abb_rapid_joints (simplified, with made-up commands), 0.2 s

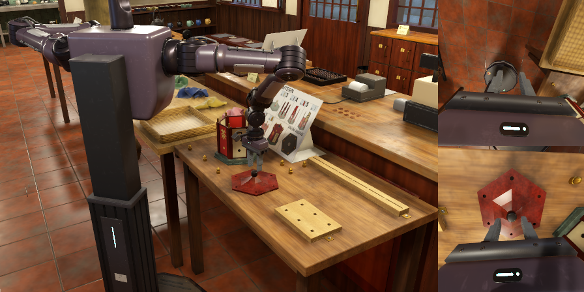R joints 82 83 -124 115 -52 -17 -26, 299 -371 79, -1 0 -100, 61 79 -1, 44. L joints 123 72 -124 114 -84 9 1, 413 349 295, 0 -1 -100, 78 -63 0, 36. Torso joints 832. Base. Camera -1116 -697 826, 86 29 -41, 30 -95 -4
T_ROB_R: MoveAbsJ [82.4,82.7,-123.9,115.2,-52.0,-17.4,-25.7], v10, fine, tool0;
T_ROB_R: g_MoveTo 43.9;
T_ROB_L: MoveAbsJ [123.2,71.7,-123.5,113.9,-84.1,8.6,1.0], v10, fine, tool0;
T_ROB_L: g_MoveTo 35.8;
Set_torso [832.1];
Set_base [0.0,0.0,0.0];

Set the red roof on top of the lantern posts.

T_ROB_R: MoveAbsJ [82.4,82.3,-123.8,115.3,-52.1,-17.5,-25.3], v10, fine, tool0;
Set_base [0.0,-0.1,0.0];
